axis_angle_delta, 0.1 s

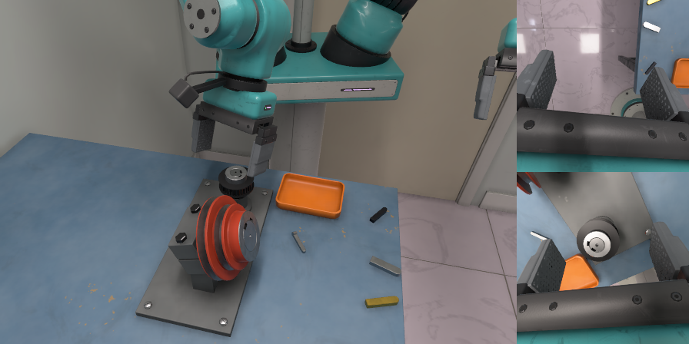R 569 -203 119, 30 -22 -93, -61 -79 -1, 94. L 661 159 231, 49 -15 -86, -44 -90 -9, 94. Camera 1033 -188 484, -75 5 -66, 6 100 0

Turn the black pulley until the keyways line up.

right position: 0.0 0.1 -0.4; rotation: 0.30 0.56 -0.77 4.6
